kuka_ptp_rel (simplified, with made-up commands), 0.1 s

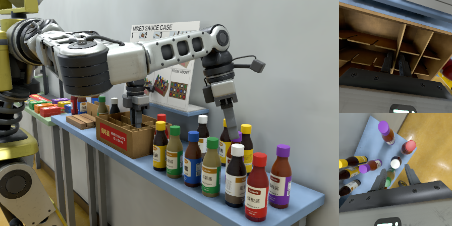R joints 130 104 -120 101 -108 90 -136, 336 -578 187, 18 -19 -97, -71 -70 0, 50. L joints 90 -2 -109 83 -88 72 -95, 389 -79 76, 0 0 -100, -1 -100 0, 20. Torso joints 429. Base. Camera -213 -1031 390, 61 76 -23, 78 -62 0

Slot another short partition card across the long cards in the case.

L: PTP_REL {A1 0.24, A2 0.07, A3 0.18, A4 0.19, A5 0.16, A6 0.19, A7 0.06}
